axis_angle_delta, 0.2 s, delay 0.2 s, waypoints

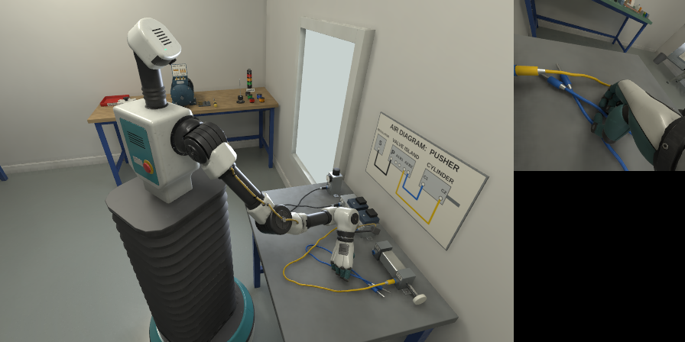R 259 -614 -3, 4 -20 -98, -98 -21 0, 5, tips 17 32 106, 18 61 107, 6 43 75, -10 40 66, -21 39 60. Base. Camera -447 -729 892, 66 51 -55, 61 -79 -1

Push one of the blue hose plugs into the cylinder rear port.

position: -0.1 0.0 -0.1; gripper: 0.0; thumb: 0.0 0.5 0.1; index: 0.1 -0.4 0.1; middle: 0.0 0.0 0.0; ring: 0.0 0.0 -0.1; little: 0.0 0.0 -0.1
base: 0.0 0.0 0.0
